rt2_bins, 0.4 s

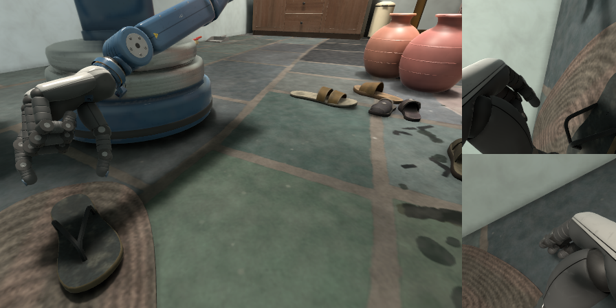R 453 -427 198, 77 32 -55, 17 -93 -32, 136, tips 21 -16 175, 30 149 177, 6 149 178, -18 150 173, -40 147 146. L 615 -187 152, 65 -12 -75, -8 97 -22, 57, tips 21 -12 177, 22 -120 178, 9 -62 105, -14 -57 94, -30 -56 84. Camera 1064 -73 398, -77 37 -52, 43 90 -1

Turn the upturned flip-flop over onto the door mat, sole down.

0 128 128 128 128 128 128 0 128 128 128 128 128 128 128 128 128 128 128 128 128 128 128 124 147 159 128 128 128 148 128 128 128 128 128 128 128 128 128 128 128 128 128 128 128
